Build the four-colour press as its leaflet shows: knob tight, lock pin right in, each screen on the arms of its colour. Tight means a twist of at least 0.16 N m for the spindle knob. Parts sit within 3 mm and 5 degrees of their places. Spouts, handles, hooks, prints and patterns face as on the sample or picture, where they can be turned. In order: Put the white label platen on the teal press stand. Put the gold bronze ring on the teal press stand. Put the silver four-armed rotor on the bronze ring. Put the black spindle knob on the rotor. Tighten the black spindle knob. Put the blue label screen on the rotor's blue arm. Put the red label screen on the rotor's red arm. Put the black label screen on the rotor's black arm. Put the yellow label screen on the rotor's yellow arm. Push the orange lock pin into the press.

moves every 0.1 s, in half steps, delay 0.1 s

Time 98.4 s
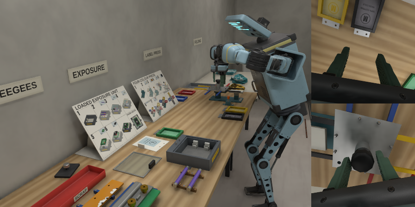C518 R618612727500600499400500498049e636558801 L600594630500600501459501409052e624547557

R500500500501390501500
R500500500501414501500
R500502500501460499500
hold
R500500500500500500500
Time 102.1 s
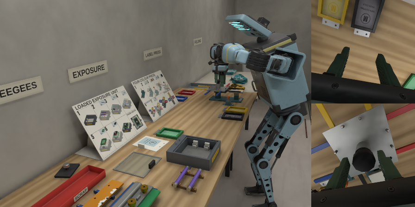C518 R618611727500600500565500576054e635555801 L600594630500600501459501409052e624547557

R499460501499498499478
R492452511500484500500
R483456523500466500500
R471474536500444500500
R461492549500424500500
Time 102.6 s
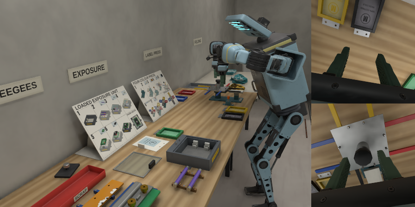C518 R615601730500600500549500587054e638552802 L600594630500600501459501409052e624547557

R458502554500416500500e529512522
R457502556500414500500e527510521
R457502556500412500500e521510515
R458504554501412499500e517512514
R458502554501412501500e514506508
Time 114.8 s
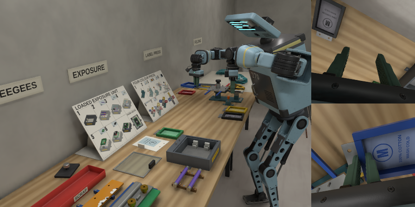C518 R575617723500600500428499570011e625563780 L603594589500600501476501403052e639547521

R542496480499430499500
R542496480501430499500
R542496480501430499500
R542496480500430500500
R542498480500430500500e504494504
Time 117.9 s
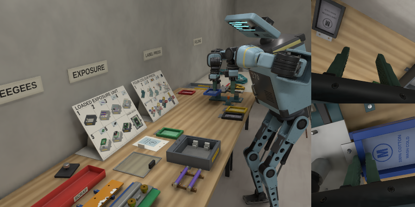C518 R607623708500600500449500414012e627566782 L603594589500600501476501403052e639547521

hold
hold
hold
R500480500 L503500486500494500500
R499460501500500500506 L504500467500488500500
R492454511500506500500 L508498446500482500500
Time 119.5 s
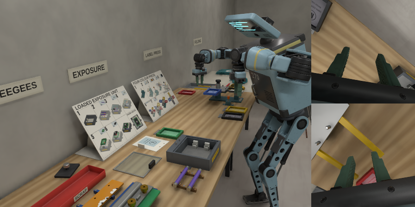C518 R582619743500600499407500463032e643564790 L606594573500600500496500400052e652550513

R439528586501546501500e486500495
R439534583501546501500e480500492
R440540578501544501500e473506488
R443544578501542501500e467510485
R442544580501542501500
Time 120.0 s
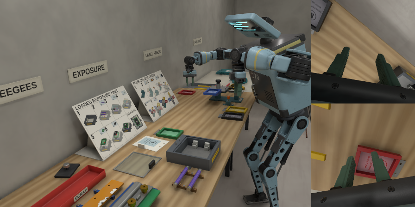C518 R563628769500600499401500511032e636566787 L606594573499600500496500400052e652550513

R441544577501544501500
R443540573501542501500
R455532557501532501500
R469522537501520501500
R485512516501510501500
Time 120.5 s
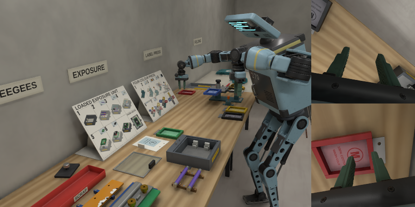C518 R550638787500600499410500543032e626570780 L605594573500600500496500400052e652550513

R494504503
hold
hold
R501514501
R501526504
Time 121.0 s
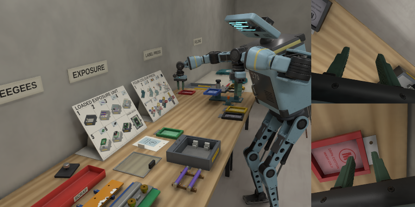C518 R548640789499600500412500547032e623571779 L606594573500600500496500400052e652550513

R501532504
R499528501
R500518500
hold
hold
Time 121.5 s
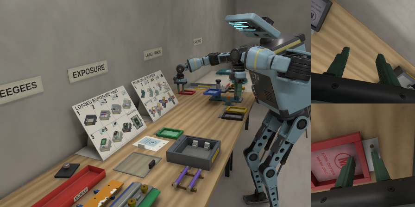C518 R548646790500600500412500547032e622573778 L606594573500600500496500400052e652550513

R500500500501500499468
hold
hold
hold
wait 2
R500482500
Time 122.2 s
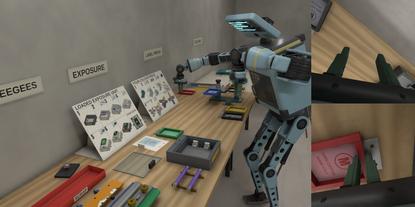C518 R548646790500600500412500547011e622573777 L606594573500600500496500400052e652550513

R500460497
R503434486499494501500
R507420467500486500500
R509420448500478500500
R510428429499472499500
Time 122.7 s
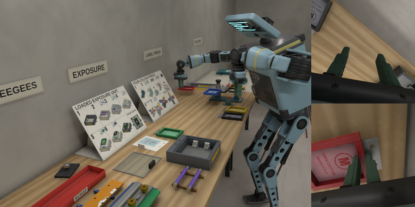C518 R549633786499600501410499543011e625569780 L605594573500600500496500400052e652550513

R512440416499466499500
R514452408499464499500e503480503
R516466404500462497500
R517478399500460497500
R516486395499458499500
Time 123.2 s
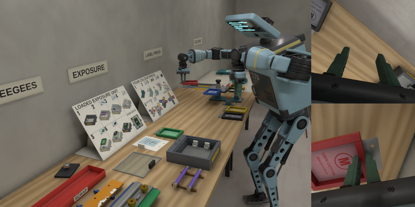C518 R553618763500600501401499512011e627563782 L606594573500600500496500400052e652550513

R514486397499458499500
R516486398499458499500
R516486398500458500500
R517486397500458500500e466490472
R517484397499458499500e461488468
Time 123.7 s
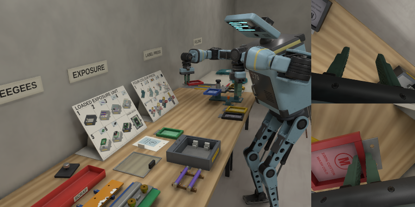C518 R558614735499600501404500472011e621563777 L606594573500600500496500400052e652550513

R517484397499460499500e459490462 Le501494501
R516488398499460499500e456494457
R516482398500458500500
R519488398501458499500
R517484397500458500500
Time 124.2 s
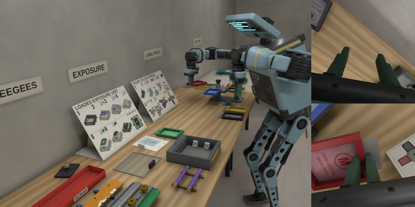C518 R562610707500600500423500437011e610560766 L606594573500600500496500400052e652550513

R514484397499458499500
R516484398499458499500
R516486398500460500500e461486425
R517486397500460500500e464484420
R517484397500458500500e468488418
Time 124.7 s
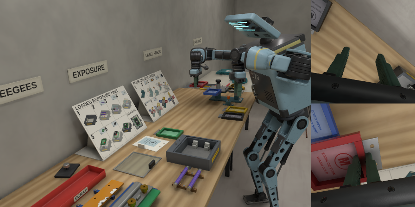C518 R567606678500600500454500411011e598558748 L605594573500600500496500400052e652550513

R517486399500458500500e471492415
R517484399500460500500e476490413
R517486399500460500500e482490410
R514486405500462500500
R512490428500470500500
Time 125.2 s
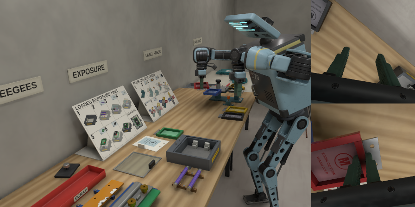C518 R572602650500600500492500400011e590555724 L605594573500600500496500400052e652550513

R508492452500480500500 L500500500
R504496476
R501498493500498500500
hold
hold
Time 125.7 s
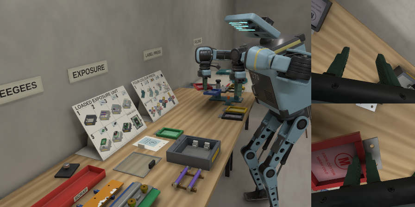C518 R574601638500600501508501400011e590554712 L606594573500600500496500400052e652550513

hold
B498497494
B493491483
B488486471
B484481461
B480476451
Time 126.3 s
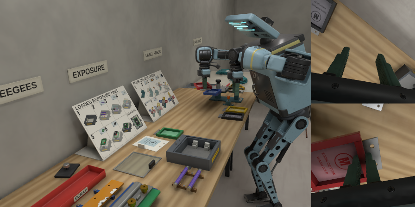C518 R575601647500600501503501400011e595554721 L604594580500600500491500400052e648550518

B477472443
B474469438
B472468434
B471467431
B471467431
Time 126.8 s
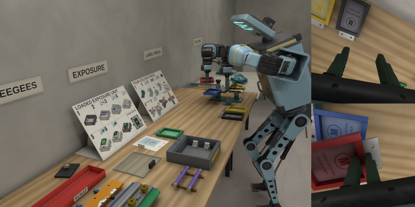C518 R590601690500600500481500402011e625554757 L603594618500600500469500405052e632550548

R501500499 B472468434
B474470438
B477473444
B480477452
B484482461
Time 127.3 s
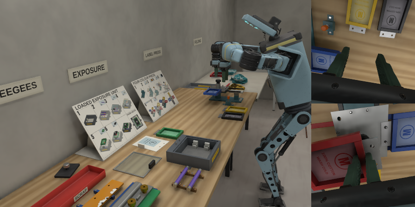C518 R617601732500600500458500409011e667554788 L612594659500600500447500415052e622550583

B489487472
B494492483
hold
hold
hold
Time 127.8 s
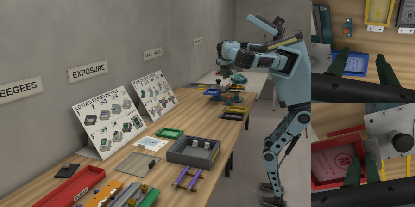C518 R629601745500600500450500414011e685554797 L618594674499600500439500421052e621550597

hold
hold
hold
hold
hold
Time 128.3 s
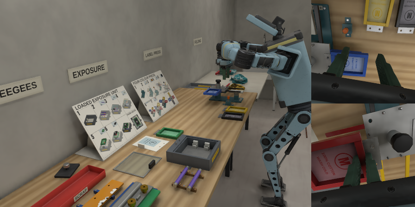C518 R629601745500600500450500414011e684554796 L617594673500600500439500421052e621550597

R500514500
R500532500
R500554503
R499564504
R499558501
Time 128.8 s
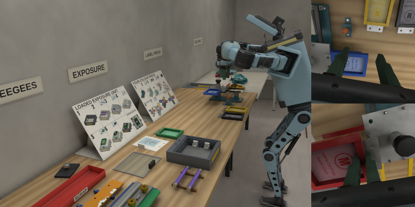C518 R629607745500600500450501414011e684558797 L617594673500600500439500421052e621550597

R500538500
R500518500
hold
R501500501
hold
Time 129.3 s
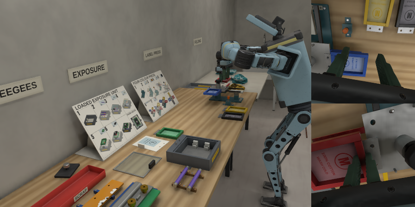C518 R628617745500600500450500414011e684563797 L617594673500600500439500421052e621550597

R500502500
R500510500
R503518500
R503520500500502500500
R500520500
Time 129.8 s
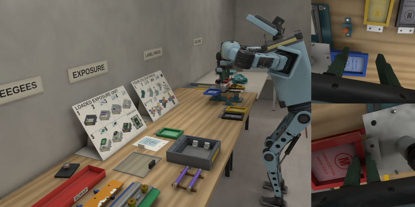C518 R629619745500600500450501414011e684564797 L617594673500600500439500421052e621550597

R500520500
R500518500
R500510500
hold
hold
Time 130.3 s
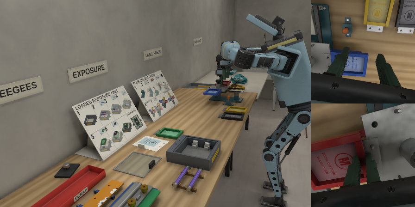C518 R629623745500600500449500414011e684567797 L617594673500600500439500421052e621550597

R501504501499500499515
hold
hold
hold
hold
hold
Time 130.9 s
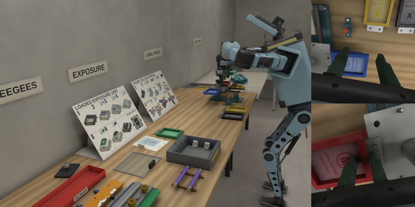C518 R629624746500600500449500414026e685567798 L617594673500600500439500421052e621550597

hold
R499486496 L496512487500486500480
R500468497 L491528472500470500500
R507450507 L485546455500448500500
R520444520 L482562441500430500500
R540452536 L481570434500422500500
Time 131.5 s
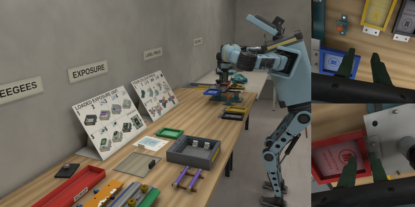C518 R629617746500600500449500414026e685564799 L615600667500600500459500409032e624553591

R559466552 L479572432500420500500
R566472561 L478572431500420500500
R570474566 L478570431499420501500
R571474564 L478572431499418501500
R571474564e581482554 L479572432500418500500
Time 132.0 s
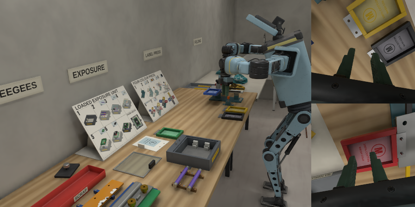C518 R645607760500600500449500414026e700559813 L610619648500600500533500406032e636562576

R570474566 L479570432500422500500
R570474566 L479566438500426500500
R570474566 L484552451500442500500
R570474563 L490532468500462503500
R569474561 L496516484499480501500
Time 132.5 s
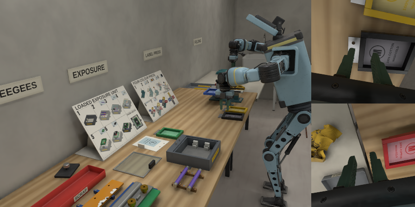C518 R664600778499600500449500414026e723556826 L604638631501600500586499449032e645565569

R566476559
R549482548
R531488531
R514494514
hold
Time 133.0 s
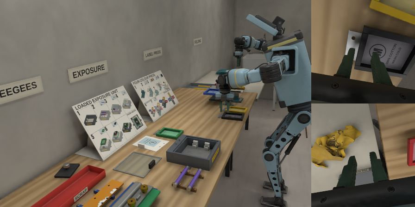C518 R679594792500600500449500414026e743556831 L604640629500600500590500457032e646565568

hold
hold
R500500500 L500500500
L497506500
L494518500
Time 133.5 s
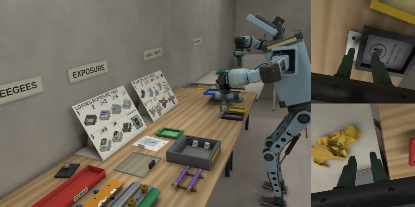C518 R680594792500600500449500414026e744556831 L603640629500600500590500457032e646566568

L494528500503500500500
L497530500
L500524500
L500512500
hold
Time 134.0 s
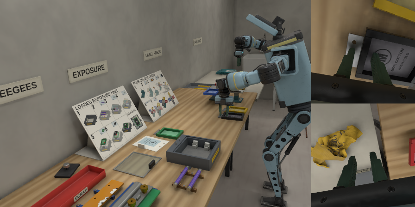C518 R680594792500600500449500414026e744556831 L603646629500600501590500457032e644566569

hold
L500500500500500500468
hold
hold
hold
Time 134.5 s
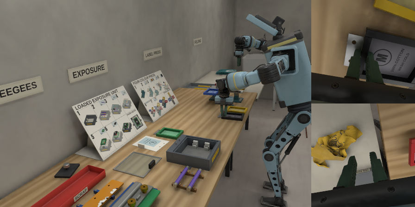C518 R680594792500600500449500414026e744556831 L603646629500600501590500457012e644566569

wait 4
L500478500
L501458501
L506446517499502501500
L516444538
L525452566499502499500
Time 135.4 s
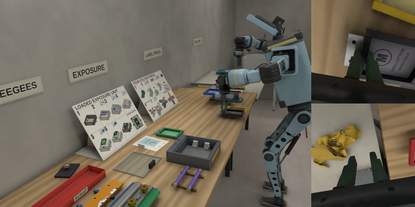C518 R680594792500600500449500414026e743556831 L603639631499600501590501457011e645566568

L534464589e448492539
L538470599500504500500e438488554
L538468599e437482562
Re503494500 L541470596501502499500
L541470599501504499500
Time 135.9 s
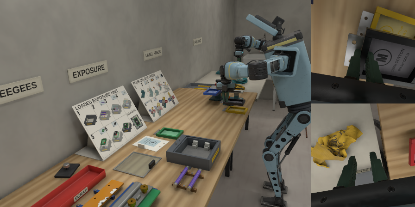C518 R680594792500600500449500414026e743557831 L612628654499600500589501455011e632563580

L539468600
L541470599499502499500
L539470600500504500500
L538470599
L539472600501502499500e467478608
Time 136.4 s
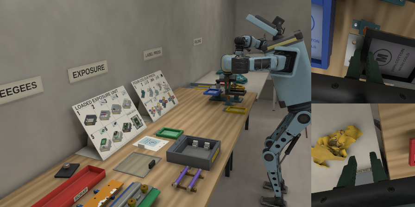C518 R680594792500600500449500414026e744556831 L623620681499600500588500452011e616558605

L539478600501504499500e476478611
L539490600e484488613
L538500596500502500500e493496610
L531506575500502500500e498500585
L520504551
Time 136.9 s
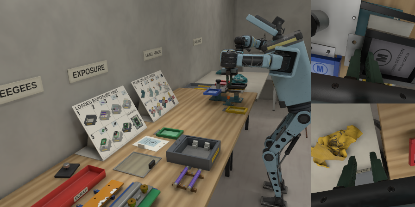C518 R680594792500600500449500414026e744556831 L634616709500600500587500450011e610555636

L510502524
hold
hold
hold
hold
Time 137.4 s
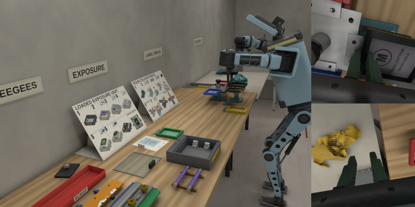C518 R680594792500600500449500414026e744556831 L636616716500600500586500449011e610555644

hold
L499508499
L496514499
L493516499
L494514500
L497516500
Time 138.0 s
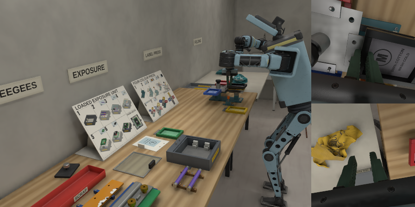C518 R680594792500600500449500414026e744556831 L636619715500600500586500449011e610556643

L500520500
L501520499
L500518500
L500510500
hold
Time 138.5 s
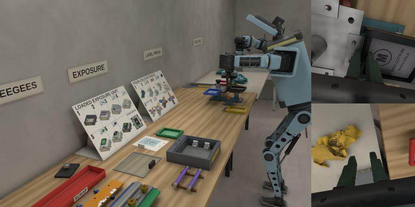C518 R680594792500600500449500414026e744556831 L635624715500600500586500449011e610559643

hold
L500504500499500499515
hold
hold
hold
